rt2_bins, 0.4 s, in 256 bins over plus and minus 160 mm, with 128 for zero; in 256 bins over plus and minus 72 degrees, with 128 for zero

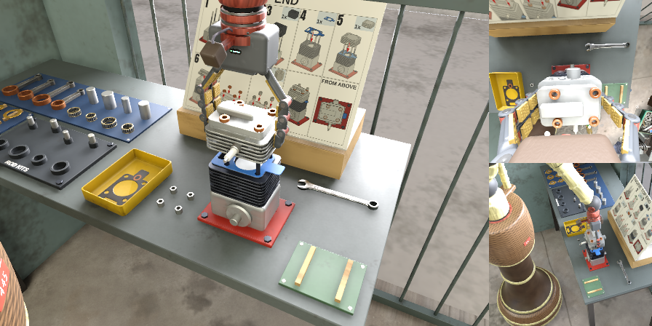R 565 170 195, 0 0 -100, 71 -71 0, 111. Camera 403 -329 542, 24 75 -62, 95 -31 -1

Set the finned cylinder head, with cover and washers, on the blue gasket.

0 128 128 120 128 128 128 58
